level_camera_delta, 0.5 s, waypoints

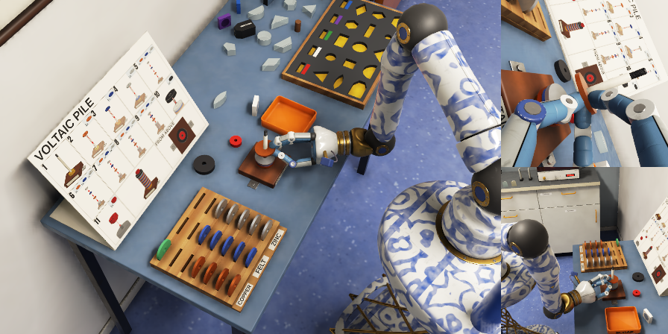R 55 1102 830, -100 7 -3, -7 -56 83, 1, tips 0 -7 146, 9 7 146, -6 2 145. Base. Camera 1171, 0 82 57, 100 0 0

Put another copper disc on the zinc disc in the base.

R500514499500500500501t500512493i482489488m517493489 B500500500
